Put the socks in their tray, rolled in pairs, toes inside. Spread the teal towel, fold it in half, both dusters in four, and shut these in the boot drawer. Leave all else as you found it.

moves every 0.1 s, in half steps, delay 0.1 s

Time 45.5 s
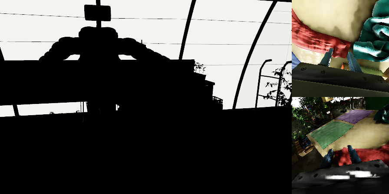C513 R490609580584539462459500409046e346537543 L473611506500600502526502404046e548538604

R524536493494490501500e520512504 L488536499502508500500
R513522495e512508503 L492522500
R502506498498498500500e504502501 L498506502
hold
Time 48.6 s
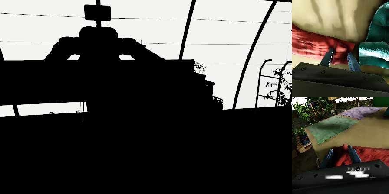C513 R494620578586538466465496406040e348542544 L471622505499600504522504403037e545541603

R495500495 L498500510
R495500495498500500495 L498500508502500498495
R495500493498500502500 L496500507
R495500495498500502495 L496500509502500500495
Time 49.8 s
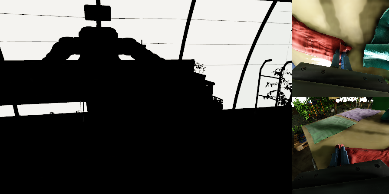C513 R492620575586538466467490406006e347539543 L470622509498600509522510403007e546542604

hold
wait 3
R496492499 L497490503500502500500
R497482497502502498500 L499482506496504499500
R497474497 L499476506
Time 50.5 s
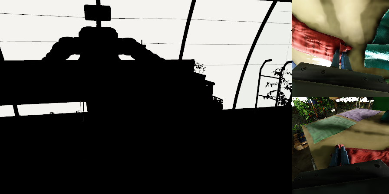C513 R492619575586538466468490406006e347538543 L470621510498599510521510403007e546542604

R496472499504500499500 L498472508494502499500
R498470500505500497500 L496468507494504499500
R497472497 L496470507494504499500
R495470495501502494500 L496470509496506499500
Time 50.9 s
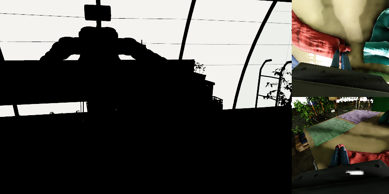C513 R492614574586537467467493406006e345535542 L470616511499600506519506402007e549539606

R494468492500502492500e484498498 L497470512498510500500
R492470492500500490500 L498468516498512500500e505486497
R490468490500500490500 L498466518498512500500
R486468489500500490500 L498464520496512499500
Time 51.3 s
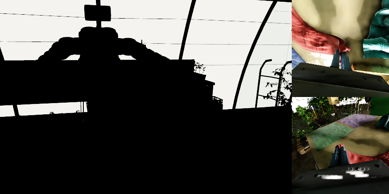C513 R491609572588533466466495406006e342534542 L470611513499600504513504401007e551537607

R485466486500500490500 L495466521498510500500
R483466484500500490500 L497464524498510500500
R483466486500500492500 L497464524498512500500
R485466486500500492500 L497464524498512500500
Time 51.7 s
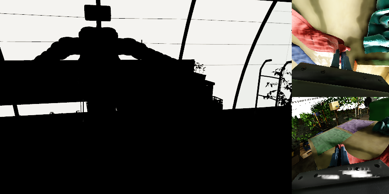C513 R488602569590527466465498406006e334534542 L470604517500600502505502400007e555533609

R487464487500500490500 L496462526498512500500
R487466487498500489500 L498464526498512500500
R487464487496500489500 L498464528498514500500
R489464487496498489500e474502504 L497464530500514500500
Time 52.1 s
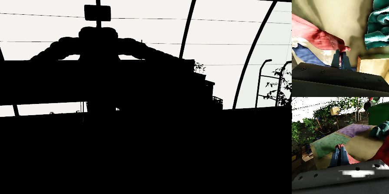C513 R486596566592522466465500406006e327535543 L470597522500600500496500400007e558530611

R486464489496498489500 L497464532500514500500
R488464489496500491500 L496464534500514500500
R489464487496500491500 L496462536500514500500
R489462487496500489500 L498462536502514500500e511480507
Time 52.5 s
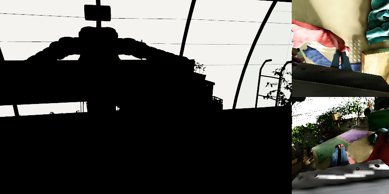C513 R483589563593514466466500406006e322534543 L469590529500600499485499401007e562527615

R487464487496500489500 L497464538502514500500
R489464487496498489500 L497462540500514500500
R489464487496498489500 L497462542500514500500
R489464487496500489500 L498462545500514498500
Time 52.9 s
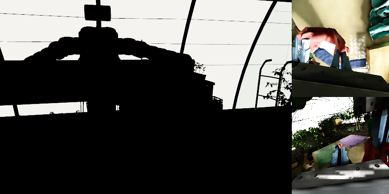C513 R481581560594506467467500406006e316535545 L469582536500600500475500403007e566522618

R490464490496500491500 L497466540500514498500
R493476494e492498500 L498476526
R496490499e500500500
Re502502500
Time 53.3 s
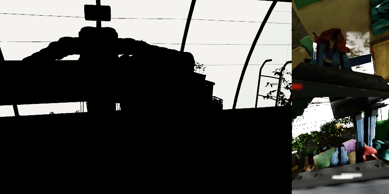C513 R480575557594500467467500406006e312535545 L469576544501600499467500406007e569519621

hold
hold
L497496503500502500500
hold
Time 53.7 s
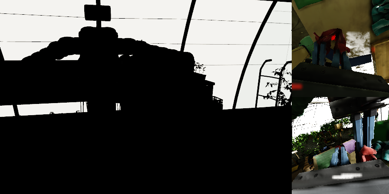C513 R480575557594500467467500406006e312535545 L469576544500600500467500406007e569519621

hold
hold
hold
hold
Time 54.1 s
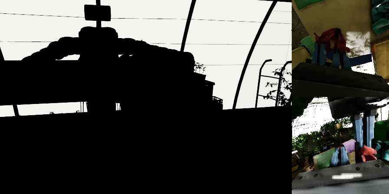C513 R480575557594500467467500406006e312535545 L469576544500600500466500406007e569519621

hold
hold
hold
hold
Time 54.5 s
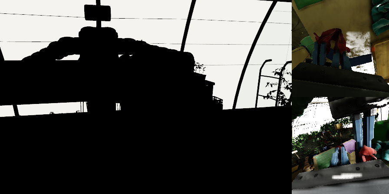C513 R480575557594500467467500406006e312535545 L469576544500600500466500406007e569519621

hold
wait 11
R498496502527500490500
R498496502556500480500 L496494501
R496498501565500476500e477568530 L496492501
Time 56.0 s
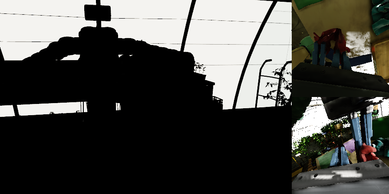C513 R480575557594500467467514407006e311537546 L469576544500600500466500406007e569519621

R496496501567500476500 L498492502
R498498502567500476500 L500494502
R499496504565500476500 L498492502
R499498504567500476500
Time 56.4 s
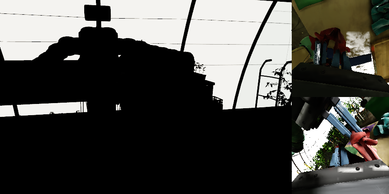C513 R480575557594500467475566430006e305555555 L469575544500600500466500406007e569519621

R498496502567500476500e489564541 L497492503
R496498501565500476500
R496496501567500474500 L498492502
R498498502567500476500e497564542
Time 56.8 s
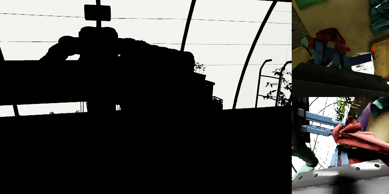C513 R480575557594500467490595470006e303568564 L469574544500600500466500406007e569518621

R498496502567500476500 L498492502
R498496502565500476500 L498490502
R498498502565500476500 L497484503
R498498502565500476500 L497484503
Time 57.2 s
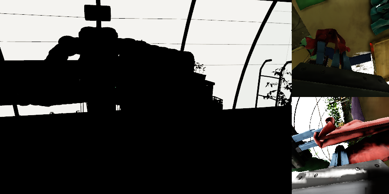C513 R480575557595500467505599514006e302577570 L469573544500600500466500406007e569518621

R498496502567500476500e508546539 L497484503
R499496504567500476500 L497484503
R500496502567500476500 L498484502
R498498502565500478500 L497484503
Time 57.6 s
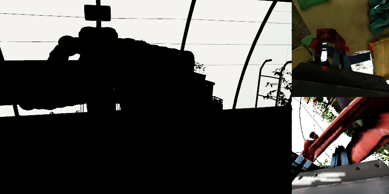C513 R480575557595500467521578559006e303588580 L469570545500600500466500406007e569517621

R498496502565500478500 L497484503
R497498503567500476500 L497484503
R498498502567500476500 L497484503
R498498502565502476500 L497482503
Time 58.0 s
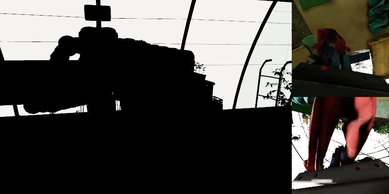C513 R480575557595500467530537588006e305597589 L469567545500600500466500406007e569516621

R498496502560502479500 L498484502
R498498502538500486500 L498488502
R498496500513500495500
R498498502
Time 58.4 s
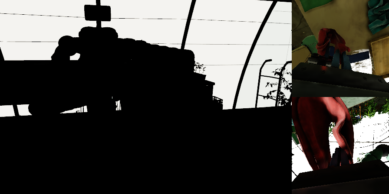C513 R480575557594500467533500594006e307604597 L469565545500600500466500406007e570515621

hold
hold
hold
hold
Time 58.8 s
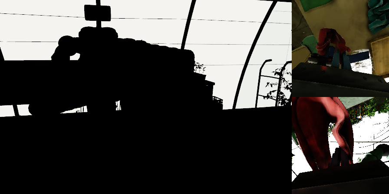C513 R480575557594500467533500594006e307604597 L469565545500600500466500406007e570515621

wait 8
R498496502504500499500
R498496502522500493500e506502501 L495492503
R497496503540500485500 L495488503
R497498503551500481500 L495486503
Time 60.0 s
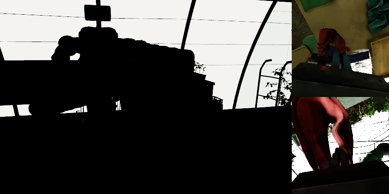C513 R480575557594500467533489594006e308606599 L469564545500600500466500406007e569514621

R498498502551500481500 L497486503
R498496502551500481500 L497486503
R500496502551500481500 L497486503
R498498502551500481500 L495486503
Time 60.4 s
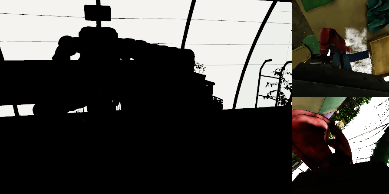C513 R480575557594500467529450582006e312612607 L469562546500600500466500406007e570513621

R498498502553500481500 L495486503
R498496502551500481500e521518525 L495488503
R498496502553500481500 L497486503e499490496
R498498502553500481500 L497486503e499490496
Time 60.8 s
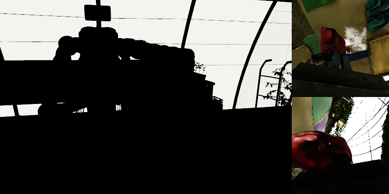C513 R480575557594500467521423560006e315616613 L469560546500600500466500406007e569513620

R499498504551500481500 L497486503e497496495
R498496502551500481500 L495486505
R498496502551500481500 L495486503
R498498502551500481500 L495486503
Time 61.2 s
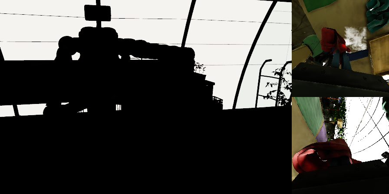C513 R480575557594500467509404526005e320621622 L468557546500600500466500406007e570511620

R498498502551500481500 L497486503
R498498502551500481500 L497486503
R498496502553500481500 L495488503
R498496502551500483500 L495488503
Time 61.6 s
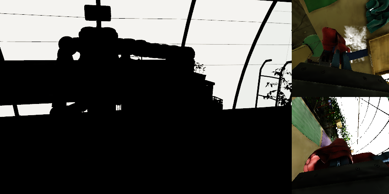C513 R480575557594499467495401487005e327626633 L468555547500600500466500406007e570510620

R498496502551500483500 L496486501
R498498502553502481500 L498486502
R498498502553502481500e554512549 L497488503
R500496502551500481500 L497486505
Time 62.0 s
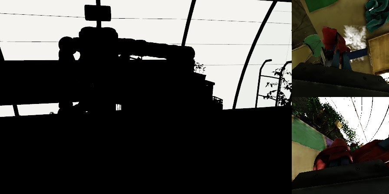C513 R480575557594500467483414451005e338630645 L468553547500600500466500406007e569509619

R498496502551500481500 L495486503
R496498501553500481495 L496486501
R498496502551500481500 L495488503
R500496502551500483500 L495488503
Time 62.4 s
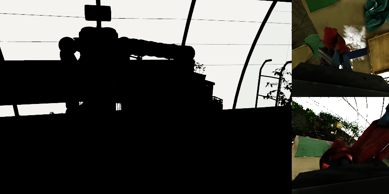C513 R480575557594500467473443423005e349631657 L468551547500600500466500406007e569508619

R500498502549500482500 L495488503
R498498502531500489500 L498490502
hold
hold
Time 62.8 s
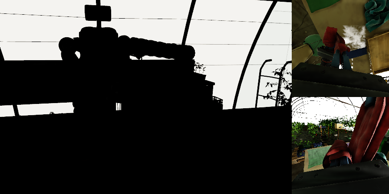C513 R480575557594500467468474409004e360631666 L468549547500600500466500406007e569507619

hold
hold
hold
hold
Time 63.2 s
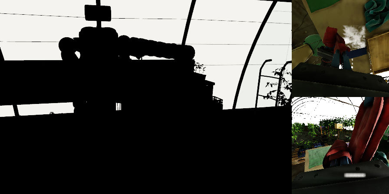C513 R480575557594500467468474409004e360631666 L468549547500600500466500406007e569507619

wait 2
L504494511
L510490521
L512490527
L512492527
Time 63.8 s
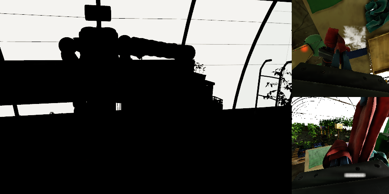C513 R480575557594500467468474409004e360631666 L469549549500600500466500406007e571507621

L514494528
L514496528
L514498530
L514500530
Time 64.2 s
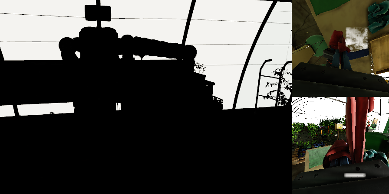C513 R480575557594500467468474409004e360631666 L473548556500600500466500406007e575507628

L514504530
L516508530
L513510532
L514510530
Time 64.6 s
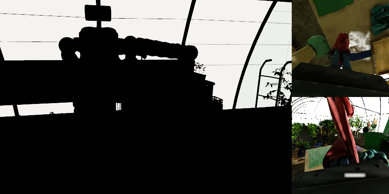C513 R480575557594500467468473409004e360631666 L476549561500600500466500406007e578508632

L512512527
L510514527
L509516525
L509516523e513502525
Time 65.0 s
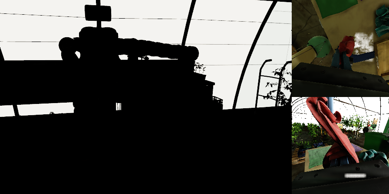C513 R480575557594500467468473409004e360631666 L479553567500600500466500406007e581509638

L508518520
L506518518
L504520517
L505522515
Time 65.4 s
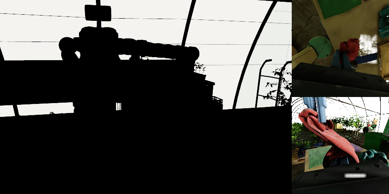C513 R480575557594500467468473409004e360631666 L482558571500600500466500406007e583510644

L505522513
L503522513
L502522511
L500524508
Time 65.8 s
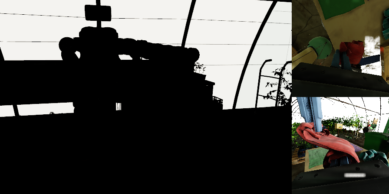C513 R480575557594500467468473409004e360631666 L483563573500600500466500406007e584512647

L499524504
L500524502
L500524502
L500524502
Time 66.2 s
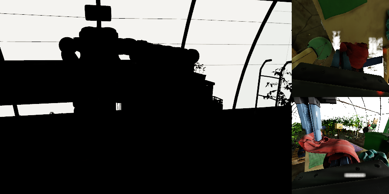C513 R480575557594500467468473409004e360631666 L484569574500600500466500406007e584515648

L498514502
hold
hold
hold
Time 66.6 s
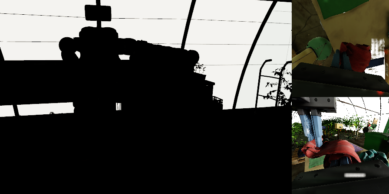C513 R480575557594500467468473409004e360631666 L484572574500600500466500406007e584516648

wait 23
L498508500489500504500
L498518498475500509500
L498522500469500511500
L496518499469500511500
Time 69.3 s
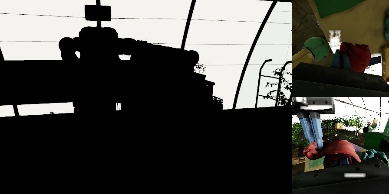C513 R480575557594500467468473409004e360631666 L484575573496599489467488407007e587518655

L497518495471500510500
L496516491473500510500
L494512490475500509500
L494508492476500507505e512502538
